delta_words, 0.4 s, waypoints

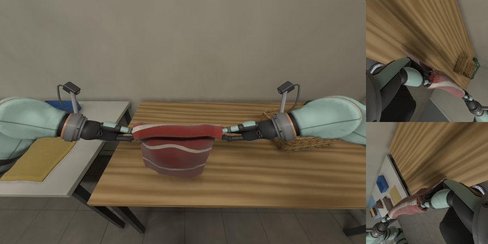R 109 231 240, -100 0 -1, 0 93 38, 0, tips 12 36 105, 18 40 105, 3 42 106. L -127 231 240, 100 0 0, 0 -92 -38, 0, tips 10 -41 104, 19 -41 105, 3 -39 104. Base. Head 0 30. Camera 544, 0 64 77, 100 0 0

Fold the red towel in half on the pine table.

R up 2 tipaway 3 open 1t506538478i496477486m502486492 L up 2 tipaway 3 tipright 1t508468479i495524486m502509494 B500500500 E500501
